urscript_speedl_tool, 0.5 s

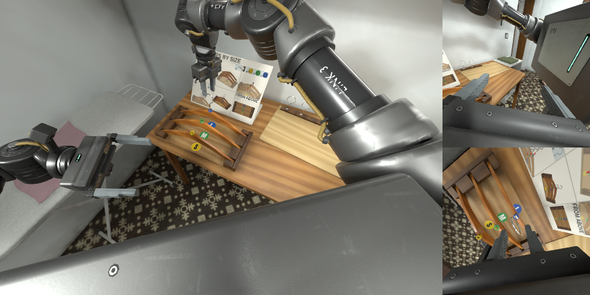R -54 404 546, 0 100 0, 69 0 72, 36. L -183 298 144, 99 12 2, 1 6 -100, 110. Base. Camera 644, 0 84 54, 100 0 0

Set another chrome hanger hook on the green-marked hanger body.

speedl(in_tool([-0.029, 0.096, 0.001, 0.31, 0.09, 0.02]), a=5) # right
rq_move(171) # right
speedl(in_tool([0.000, 0.000, 0.000, 0.00, 0.00, 0.00]), a=5) # left
rq_move(0) # left
set_base([0.000, 0.000, 0.000])
